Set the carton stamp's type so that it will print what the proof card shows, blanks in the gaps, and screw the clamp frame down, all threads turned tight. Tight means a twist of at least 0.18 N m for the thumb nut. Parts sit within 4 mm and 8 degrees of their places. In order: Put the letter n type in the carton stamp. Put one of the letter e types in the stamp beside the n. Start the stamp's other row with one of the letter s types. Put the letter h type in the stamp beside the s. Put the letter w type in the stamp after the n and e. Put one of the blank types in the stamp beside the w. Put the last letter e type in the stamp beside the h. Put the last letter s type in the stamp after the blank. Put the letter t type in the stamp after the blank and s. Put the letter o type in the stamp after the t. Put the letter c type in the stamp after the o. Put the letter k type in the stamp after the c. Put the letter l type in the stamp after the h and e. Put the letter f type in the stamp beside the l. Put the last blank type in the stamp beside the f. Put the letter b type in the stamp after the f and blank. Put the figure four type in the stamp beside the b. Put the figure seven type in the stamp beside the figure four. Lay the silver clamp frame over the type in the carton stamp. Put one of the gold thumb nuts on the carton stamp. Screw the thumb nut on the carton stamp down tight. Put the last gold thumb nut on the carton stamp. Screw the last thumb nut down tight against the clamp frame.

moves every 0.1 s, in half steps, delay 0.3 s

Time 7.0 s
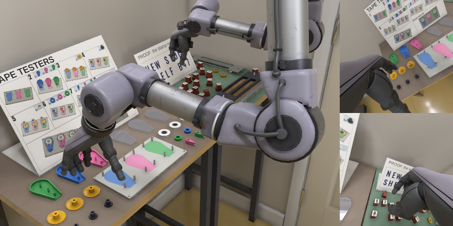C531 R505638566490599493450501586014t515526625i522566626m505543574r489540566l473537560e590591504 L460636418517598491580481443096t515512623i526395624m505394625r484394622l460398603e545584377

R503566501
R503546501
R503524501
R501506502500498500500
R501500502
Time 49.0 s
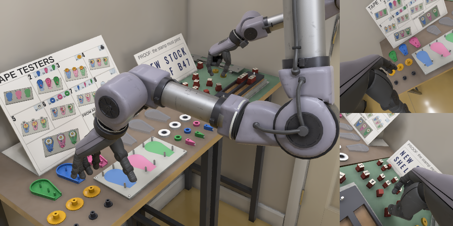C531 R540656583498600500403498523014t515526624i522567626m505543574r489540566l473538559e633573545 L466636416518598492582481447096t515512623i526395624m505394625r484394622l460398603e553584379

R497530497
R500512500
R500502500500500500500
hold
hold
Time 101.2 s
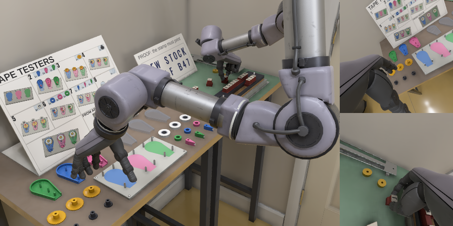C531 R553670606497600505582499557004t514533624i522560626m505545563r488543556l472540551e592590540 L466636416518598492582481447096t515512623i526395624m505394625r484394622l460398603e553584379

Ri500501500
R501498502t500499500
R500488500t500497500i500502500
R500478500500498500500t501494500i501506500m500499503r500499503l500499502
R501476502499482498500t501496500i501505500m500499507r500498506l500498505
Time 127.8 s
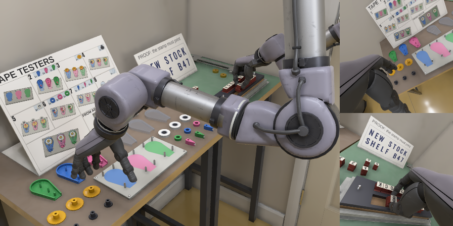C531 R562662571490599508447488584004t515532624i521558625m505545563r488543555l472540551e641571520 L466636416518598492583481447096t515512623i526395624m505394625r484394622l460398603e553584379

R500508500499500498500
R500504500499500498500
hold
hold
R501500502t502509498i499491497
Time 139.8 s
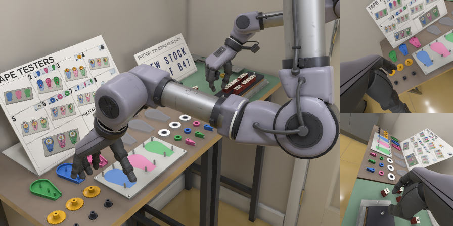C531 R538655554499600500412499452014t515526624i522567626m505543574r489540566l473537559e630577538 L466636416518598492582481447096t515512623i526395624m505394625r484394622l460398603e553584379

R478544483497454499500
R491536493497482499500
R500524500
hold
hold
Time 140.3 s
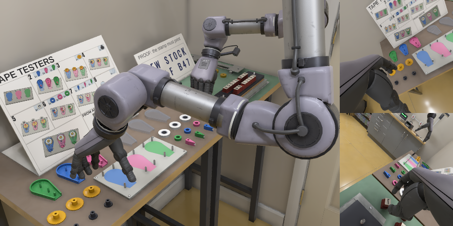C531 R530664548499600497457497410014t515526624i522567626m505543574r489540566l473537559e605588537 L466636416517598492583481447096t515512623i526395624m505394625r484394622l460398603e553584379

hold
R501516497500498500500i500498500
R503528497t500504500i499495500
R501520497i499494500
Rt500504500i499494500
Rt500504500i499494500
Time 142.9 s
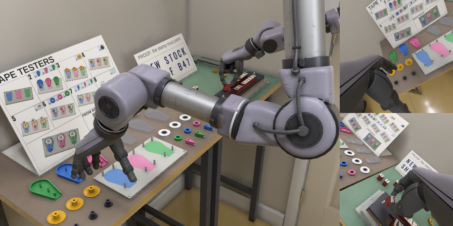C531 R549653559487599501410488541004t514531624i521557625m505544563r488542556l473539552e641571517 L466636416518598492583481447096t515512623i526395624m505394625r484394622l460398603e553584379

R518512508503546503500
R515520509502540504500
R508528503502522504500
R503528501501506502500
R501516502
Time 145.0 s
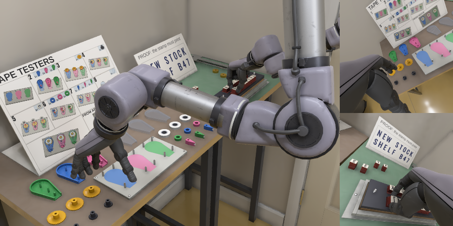C531 R556662564494600505446493584005t514531624i521557625m505545562r488543556l472540551e635575510 L466636416518598492583481447096t515512623i526395624m505394625r484394622l460398603e553584379

R500504500
hold
hold
Rt502507499i499493498
R500500500t501502500i500498500
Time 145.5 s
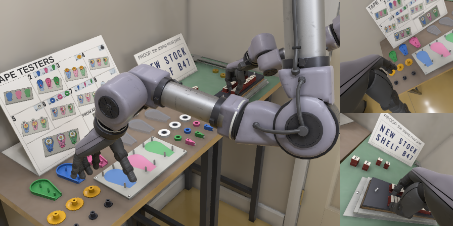C531 R556664564499600502446498584005t514532624i521557625m505545562r488543556l472540551e633577510 L466636416518598492582481447096t515512623i526395624m505394625r484394622l460398603e553584379

Rt500499500i500501500
hold
R500500500i500501499
R500496500t500499500i500501500
R500484500t500497500i500504500
R501472502500502500500t501492500i501509500m500499504r500498504l500499503
R500464511499506503500t501490500i501512500m500498507r500497506l501498505
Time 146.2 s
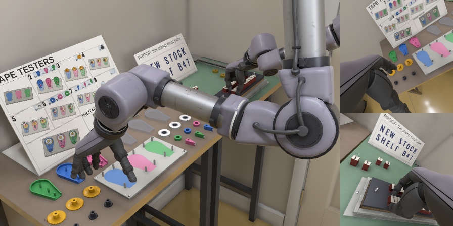C531 R556664564499600502446498584008t514530624i522559625m505545562r488543556l472540551e633577509 L466636416518598492583481447096t515512623i526395624m505394625r484394622l460398603e553584379

R498464527499512503500t500489500i501512500m500498507r500497507l501498506
R495476561496528506500t500489500i501511500m500500506r500499506l500499505
R492492592495542509500t500488500i501511500m500500505
R493498613496552510500t500488500i501511500l500500502
R492500618496556510500i501508500m500500502r500500501
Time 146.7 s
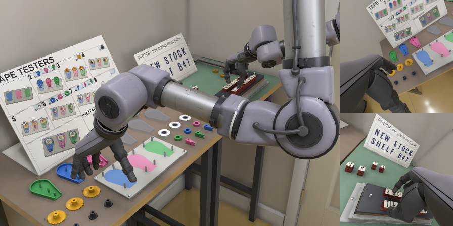C531 R556656567498600501450498586023t515519624i523572626m505543569r489540562l473538556e635575511 L466636416518598492582481447096t515512623i526395624m505394625r484394622l460398603e553584379

R492502618496556512500t500497500
R492500616498556512500
R492500616501556513500
R491502619503556512500t500501500
R492502616503556512500
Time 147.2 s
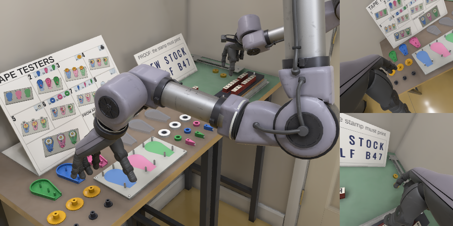C531 R553655596487599499495500600046t515504624i524587626m505543574r489540566l473537559e629579536 L466636416518598492583481447096t515512623i526395624m505394625r484394622l460398603e553584379

R490500612505556511500
R490502612506556510500
R490510606506552510500
R493534578506538508500
R495556552504526505500
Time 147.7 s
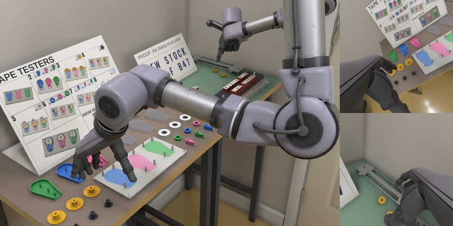C531 R551655628477597510546502589045t515505624i524587626m505543574r489540566l473537559e612581554 L466636416518598492583481447096t515512623i526395624m505394625r484394622l460398603e553584379

R497556523503514501500
R497540503
R501524497
hold
hold
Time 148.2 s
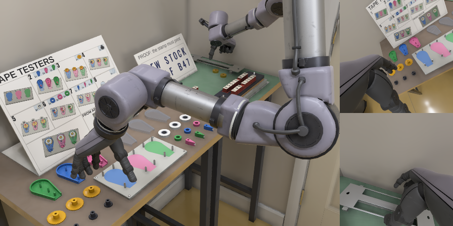C531 R549664648476595521571503570045t515506624i524587626m505543574r489540566l473537559e587582561 L466636416518598492583481447096t515512623i526395624m505394625r484394622l460398603e553584379

R500502500
hold
hold
R498516501
R496532500500498500500
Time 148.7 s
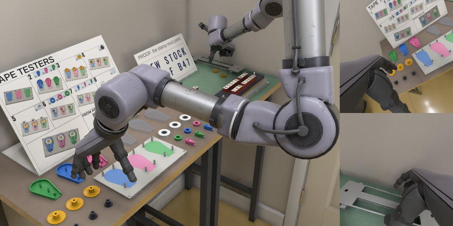C531 R549668648476595522572502570045t515506624i524587626m505543574r489540566l473537559e583582561 L466636416518598492583481447096t515512623i526395624m505394625r484394622l460398603e553584379

R494530500
R497522499
R500514500
R502510499
hold
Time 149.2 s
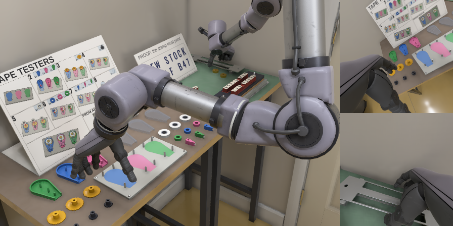C531 R548673648476595521571502570045t515506624i524587626m505543574r489540566l473537559e576582561 L466636416518598492583481447096t515512623i526395624m505394625r484394622l460398603e553584379

Rt501502501
Rt502502501
hold
Ri500498500
R500498496t501504500i499495500
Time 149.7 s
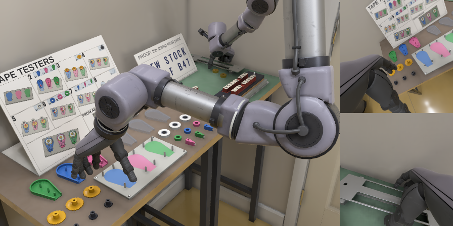C531 R549674648475595521571503571046t514504624i524587626m505543574r489540566l473537559e574581562 L466636416518598492582481447096t515512623i526395624m505394625r484394622l460398603e553584379

R500490494
R500488496t500503500i499495500
Rt500503500i499495500
Rt500503500i499495500
Rt500498500i500499500
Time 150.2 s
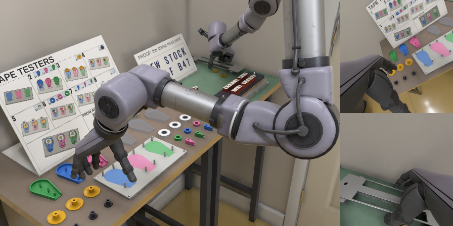C531 R548673648475595521571503571041t515507624i524583626m505543574r489540566l473537559e576582561 L466636416518598492583481447096t515512623i526395624m505394625r484394622l460398603e553584379

Rt501503500i500496500m500500499
Rt501508500i500492499m500500497r500500497l500500498
Rt500510500i499490499
Rt500511500i499489499m500500497r500500497l500500497
Rm500500497r500500497
Rm500500497l500500498
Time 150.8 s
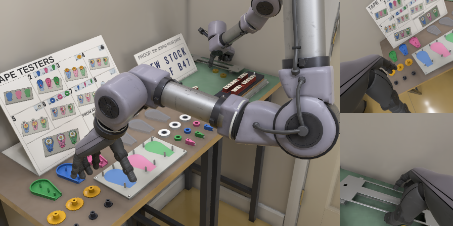C531 R549673648476595521571502570037t515509624i523579626m505543572r489540564l473537558e577582561 L466636416518598492582481447096t515512623i526395624m505394625r484394622l460398603e553584379

R500498500t501513499i499487498m500500497r500500497l500500498
R500482500t502521498i498480496m500500497r500501497l500500498
R502464499t502524497i498477495m500500497l500501498
R507444491t503524496i498476494m500500497r500501498l500501498
R512434476t504525496i498476494r500501498l500501498
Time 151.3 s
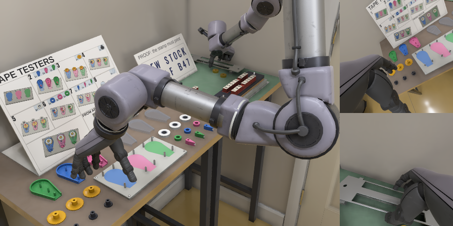C531 R549672648476595521571502570036t514509625i523578626m505543568r489540559l473537555e577582561 L466636416518598492583481447096t515512623i526395624m505394625r484394622l460398603e553584379

R527442454m500501498
R541462438
R549484426t505524497m500501499r500501499l500501499
R548496417500496500500
R541500416500476500500
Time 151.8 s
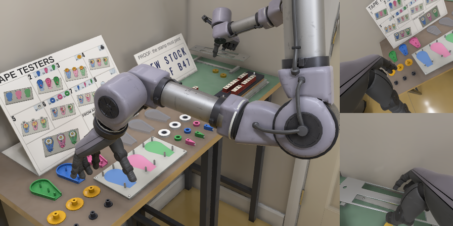C531 R553657640476595522571502570036t513510624i523578626m505544563r488542556l473539552e599582559 L466636416518598493582481447096t515512623i526395624m505394625r484394622l460398603e553584379

R536502420500454500500
R529502429498440501500
R519500440499436503500
R511500448499434503500
R507500449498432501500
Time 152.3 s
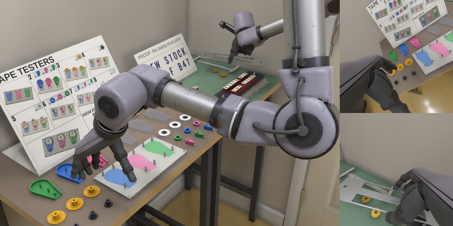C531 R564656618472595516553501585036t514510624i523578626m505545563r488543555l472540551e624578549 L466636415518598492582481447096t515512623i526395624m505394625r484394622l460398603e553584379

R502500452500432500500
R501500450501432502500
R498500449499434503500
R496500450498434501500
R495500450498440501500
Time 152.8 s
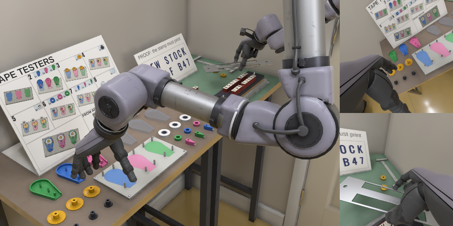C531 R566656603469595496493501600036t514510624i523578626m505545563r488543555l472540551e641566547 L466636416518598492582481447096t515512623i526395624m505394625r484394622l460398603e553584379

R495502450498446501500e509488507
R495502461500458500500e506502489
R495508472500472500500e503514475
R496514474498478501500e500520474
R496516474497482499500e497516477 Le498502496
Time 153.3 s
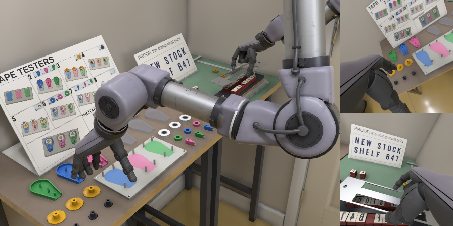C531 R565656588475595480442502581036t514510624i523578626m505545563r488543555l472540551e646559550 L466636416518598492582481447096t515512623i526395624m505394625r484394622l460398603e553584379

R497516486497490497500e489504515
R498518496497496497500e488508512
R500512500e499518466
Re503512466
Rt505525497l500501500e504510468
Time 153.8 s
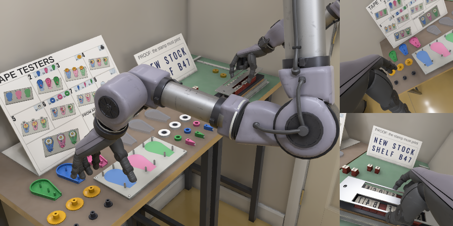C531 R564660582478595477430502571036t514510624i523578626m505545563r488543555l472540551e645561548 L466636416518598492583481447096t515512623i526395624m505394625r484394622l460398603e553584379

Re503510466
hold
hold
hold
R501502502
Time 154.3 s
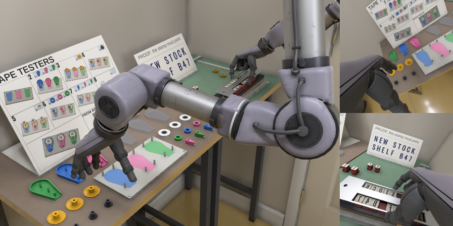C531 R564661582478595476430502571037t515510624i523578626m505545563r488543555l472540551e644562548 L466636416518598492582481447096t515512623i526395624m505394625r484394622l460398603e553584379

R501504502498500501500
R500504500
R500504500
R500504500
R500504500
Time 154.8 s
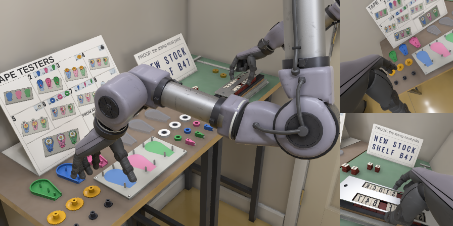C531 R564662582478594475430502571037t515510624i523578626m505545563r488543555l472541551e643563548 L466636416518598492583481447096t515512623i526395624m505394625r484394622l460398603e553584379

R500504500
R500504500
R501504502
R501504502
R500504500
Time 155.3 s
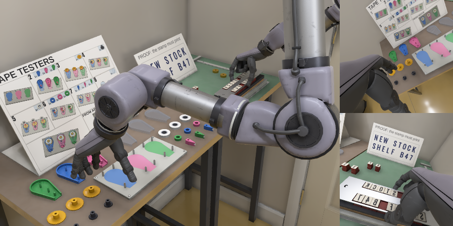C531 R564663582478594475430502571037t515510624i523578626m505545563r488543555l472541551e643564547 L466636416518598492582481447096t515512623i526395624m505394625r484394622l460398603e553584379

R500504500
R500504500
R500504500
hold
R500500500
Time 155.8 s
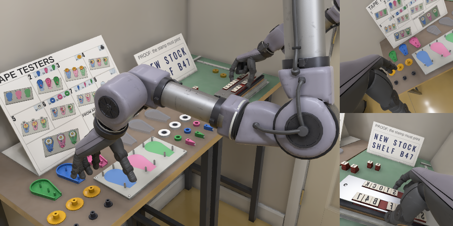C531 R564665582478594475430502571037t515510624i523578626m505545563r488543555l472541551e642565546 L466636416518598492582481447096t515512623i526395624m505394625r484394622l460398603e553584379

hold
Rt503525496
hold
hold
hold
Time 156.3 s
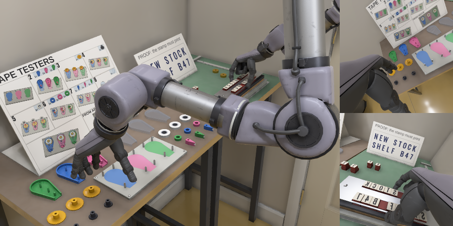C531 R564665582478594475430502571037t515509624i523577626m505545563r488543555l472541551e642566546 L466636416518598492582481447096t515512623i526395624m505394625r484394622l460398603e553584379

Rt503524497i498481496
Rt502517499i499486499m500500501r500500501
Rt501503502i500502502m500499504r500500502l500499501
Rt501492502i501517501m500498507r500499505l500498503
Rt500479499i502522499m500499509r500498508l500499504
Rt500481497i502518498r500498507l500499505
Rt500488497i501510497m500501504r500499505l500499505
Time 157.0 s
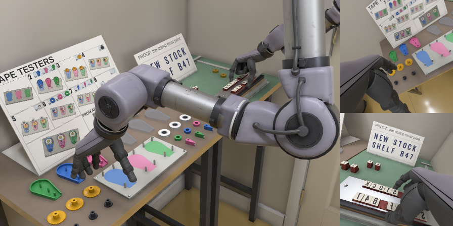C531 R564665582478594475430502571037t515510625i523580627m505544564r488542556l472540551e642566546 L466636416518598492582481447096t515512623i526395624m505394625r484394622l460398603e553584379

Rl500499504
hold
Rt500499500
hold
hold
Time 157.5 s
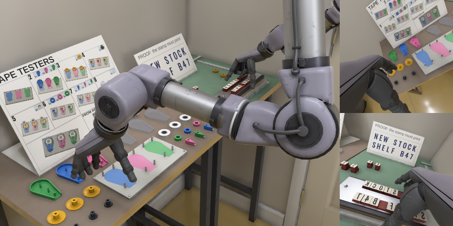C531 R564665582478594475430502571069t515489623i525601626m505544574r489540566l473538559e642566546 L466636416518598492582481447096t515512623i526395624m505394625r484394622l460398603e553584379

R500482500t500502501i500501500
R497466503502502499500t500505502i500497500
R492466518504506500500t500508501i499494499
R484476530505512502500t500510501i499491500
R483484531507512501500t500511500i499491496
R485490528507512501500i499490492
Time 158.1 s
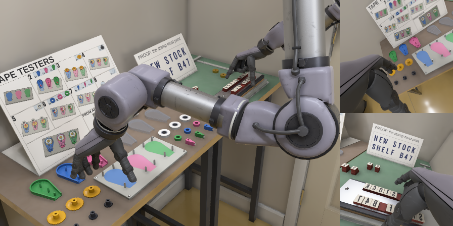C531 R564661583478595476430502572067t515490624i525599626m505544574r489540566l473538559e644562548 L466636416518598492582481447096t515512623i526395624m505394625r484394622l460398603e553584379

R485492526507512501500i499491488e493502509
R485492526507512501500t500502496i500491488e493512494
R487494536506516500500t500506492i499491492e489520483
R483496548507524497500t500508488i500496497e480526489
R478496561511532495500t500509487i500497499
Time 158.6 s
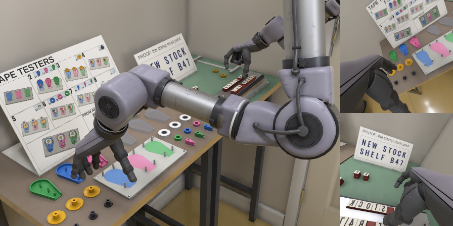C531 R560657591475595484438497579044t515504625i524582617m505544574r489540566l473538559e643561552 L466636416518598492582481447096t515512623i526395624m505394625r484394622l460398603e553584379

R477496566510538494500t500509492
R483500563506544489500t500501502i500496499
R487508557500548485500t500504502i499493498m500500498r500500498l500500498
R488512548495548483500t500501498i500501500m500499500r500500501l500499500
R486512540492546482500t500501496i500503501m500500501r500500501l500500501
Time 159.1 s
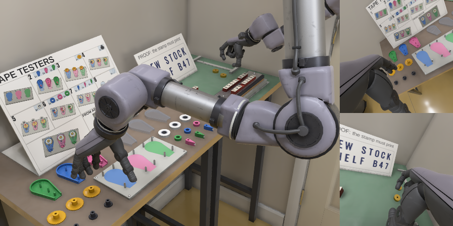C531 R555655606475597498460492591028t515516610i523573610m505544574r489540566l473538559e637568550 L466636416518598492583481447096t515512623i526395624m505394625r484394622l460398603e553584379

R484512541493542483500m500500501l500500501
R482512546494540485500t500502499
R480516547497536486500
R480522547497532488500
R484534541498528490500
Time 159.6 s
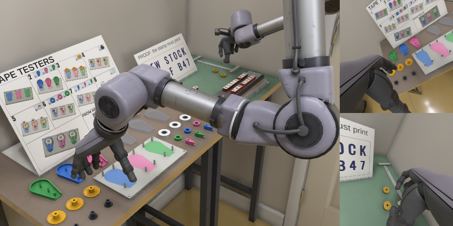C531 R552658619489599501501499600025t515518609i523572610m505544574r489540566l473538560e620579551 L466636416518598492583481447096t515512623i526395624m505394625r484394622l460398603e553584379

R487542531499522492500
R492542518500514494500
R495536509
R498522501
R500508500
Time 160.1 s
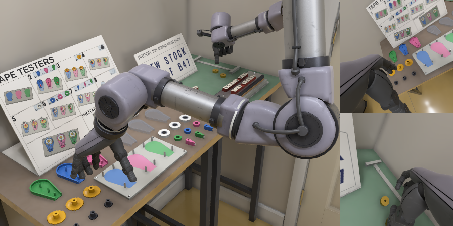C531 R548665631499600500529500596023t515520608i523573610m505544574r489540566l473538560e596584555 L466636416518598492583481447096t515512623i526395624m505394625r484394622l460398603e553584379

R500502500
hold
R500502500500502500500
R500518500t500504500i500496500
R496542502t500505500i500495500
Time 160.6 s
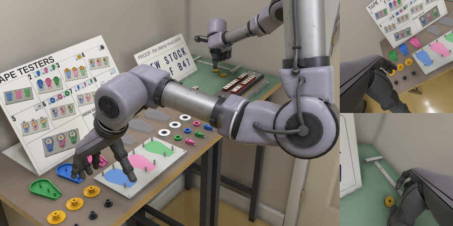C531 R548670632500600500531500595023t515520608i523573610m505544574r489540566l473538560e590585555 L466636416518598492583481447096t515512623i526395624m505394625r484394622l460398603e553584379

R496540500i500495500
R497518499i500495500
Rt500501500i500495500
Rt500502500i500495500
Rt500503500i500495500
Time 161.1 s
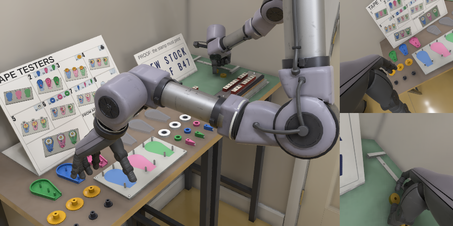C531 R547677632500600500532500595016t516524608i523568610m505544574r489540566l473538560e583585555 L466636416518598492583481447096t515512623i526395624m505394625r484394622l460398603e553584379

Rt500499500i500499500
Rt500502499i500497498m500500499r500500499l500500499
Rt501504498i500496497m500500497r500500497l500500497
R500484500
R500458500t501506498i500495498m500500497r500500497l500500498
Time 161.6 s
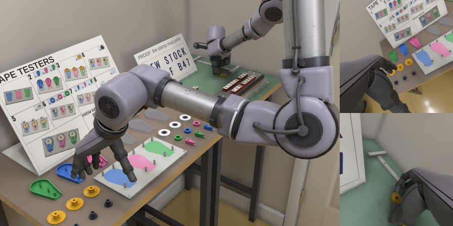C531 R547678632500600500532500595013t515526609i522563610m505544574r489540566l473538560e582585555 L466636416518598492582481447096t515512623i526395624m505394625r484394622l460398603e553584379

R498430494500496500500m500500497r500500497l500500498
R494406485500488500500m500500497r500500497l500500498
R484414461500474500500m500500497r500500497l500500498
R473446435497456499500
R463476411497442499500m500500497r500501497l500501498
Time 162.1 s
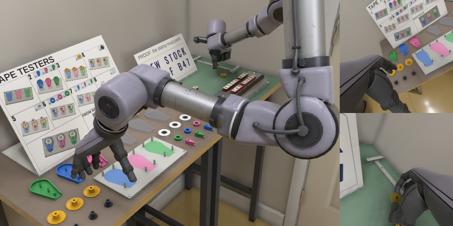C531 R547669632500600500531500595011t516527608i522562609m505544570r489540562l473538556e591585554 L466636416518598492582481447096t515512623i526395624m505394625r484394622l460398603e553584379

R455492397500430500500
R454500394499428503500m500500497r500501498l500501498
R454502394498428501500
R458502405498434501500m500501498r500501499l500501499
R466502423499446503500
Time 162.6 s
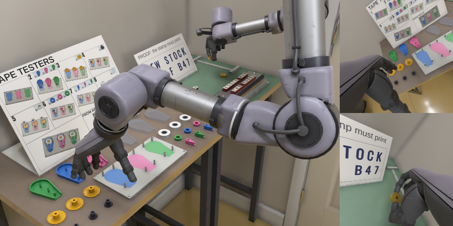C531 R539655613501600501487500599011t515527608i522562609m505544565r488541557l473538553e609585546 L466636416518598492582481447096t515512623i526395624m505394625r484394622l460398603e553584379

R478506446499462503500
R488514470498480501500
R494512490
hold
hold
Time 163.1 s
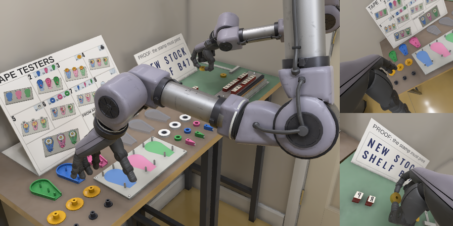C531 R529656590500600500438500578011t515527608i522562609m505545563r488542556l472540551e613587533 L466636416518598492582481447096t515512623i526395624m505394625r484394622l460398603e553584379

hold
B500500495
B501498483
B503496468
B504495453
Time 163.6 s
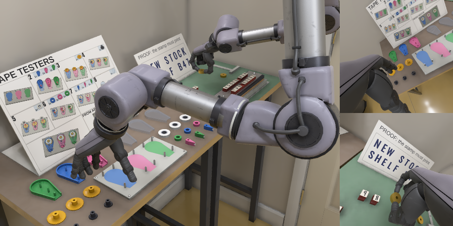C531 R528657589500600500436500576011t515527608i522562609m505545563r488542556l472540551e613587532 L466636416518598492582481447096t515512623i526395624m505394625r484394622l460398603e553584379

B505494442
B505492435
B506492431
B506492432
B505493440
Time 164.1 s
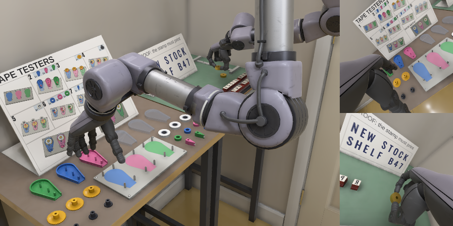C531 R548658597500600500449500586011t515527608i522562609m505545563r488542556l472540551e621587529 L459636437516598489573481434096t515512623i526395624m505394625r484394622l460398603e541584385

B504494447
B503496461
B502497476
hold
hold
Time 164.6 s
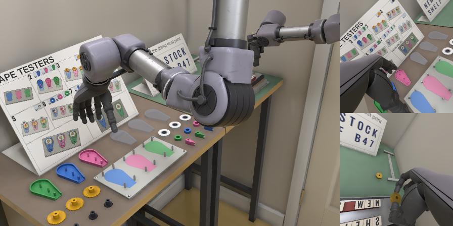C531 R579657605500600500470500595011t515527608i522562609m505545563r488542556l472540551e634587520 L455636469513598486556481419096t515512623i526395624m505394625r484394622l460398603e522584401

hold
hold
hold
R500500500500480500500
R498500501500456500500
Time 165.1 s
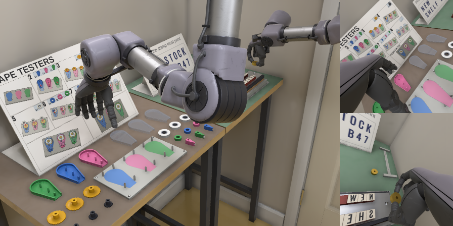C531 R582658605500600500472500596011t515527608i522562609m505545563r488542556l472540551e636587519 L455636473513598486553481418096t515512623i526395624m505394625r484394622l460398603e519584403

R501498502500436500500
R498498501500426500500
R498498501501432502500
R498500501501448502500
R500508500498472501500
